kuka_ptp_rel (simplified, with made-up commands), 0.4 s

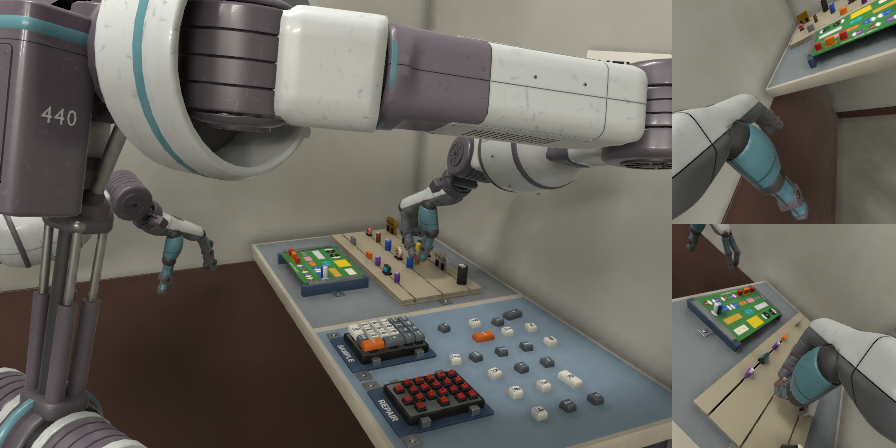R joints 96 49 -103 101 97 -37 -26, 665 -121 76, 0 0 -100, 35 94 0, 0, tips 21 44 153, 24 71 155, 9 54 84. L joints -14 36 6 135 20 -65 22, 426 338 -13, 5 2 -100, -100 2 -5, 119, tips 21 14 152, 30 -130 154, 6 -130 154. Torso joints 534. Base. Camera -410 -621 528, 79 52 -32, 56 -83 2

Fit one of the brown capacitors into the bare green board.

R: PTP_REL {A1 2.11, A2 -1.74, A3 -1.80, A4 11.29, A5 -13.31, A6 1.04, A7 18.89}
R: SET_middle({middle_x 0.0, middle_y 0.1, middle_z -4.9})
L: PTP_REL {A1 0.08, A2 -0.04, A3 -0.18, A4 -0.15, A5 -0.09, A6 -0.05, A7 -0.01}
